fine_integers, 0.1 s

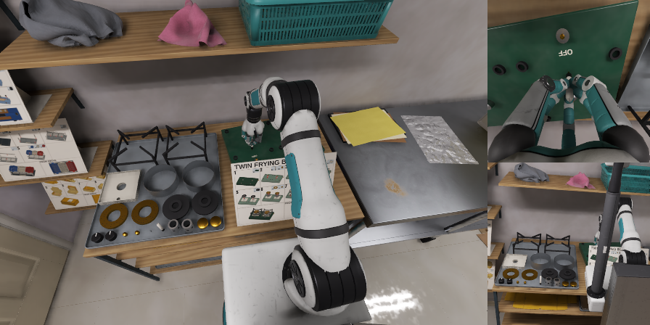R 704 36 119, 0 0 -100, 81 59 0, 6, tips 0 -9 146, 10 -3 146, 7 10 146, -6 9 146, -9 -3 146. Base. Camera 17 177 896, 59 -8 -81, -14 -99 0
70428,3635,11918,-14242,-27999,16,555,0,-944,14562,1005,-324,14591,682,953,14596,-637,918,14573,-942,-287,14634,0,0,0

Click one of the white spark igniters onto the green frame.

70411,3554,11762,-14244,-28000,14,2101,0,1162,13059,-2081,682,11910,-1307,-1849,11701,1450,-1588,11972,2231,768,11869,1,8,0
